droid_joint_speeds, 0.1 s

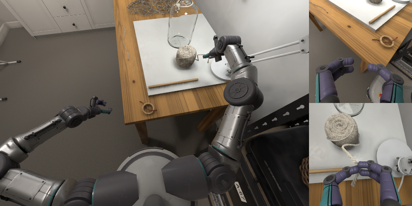R joints 125 35 26 43 -40 -53 77, 507 -383 930, 54 -8 -84, 1 -100 10, 0, tips 0 -7 85, 8 1 86, -8 3 85. L joints 125 64 46 121 -84 -22 91, 369 144 854, 49 -59 -64, -77 -64 0, 21, tips 0 17 84, 8 -15 85, -8 -15 85. Torso joints 192. Camera 44 -13 1413, 47 -9 -88, -19 -98 0

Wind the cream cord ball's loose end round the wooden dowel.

[0.27, -0.14, -0.04, 0.11, 0.01, 0.39, 0.39, 1.00, 0.000, 0.000, 0.000, 0.000, 0.000, 0.000, 0.000, 0.000, 0.000, 0.00, 0.00, 0.00, 0.00, 0.00, 0.00, 0.00, 0.75, 0.000, 0.000, 0.000, 0.000, 0.000, 0.000, 0.000, 0.000, 0.000, 0.000]
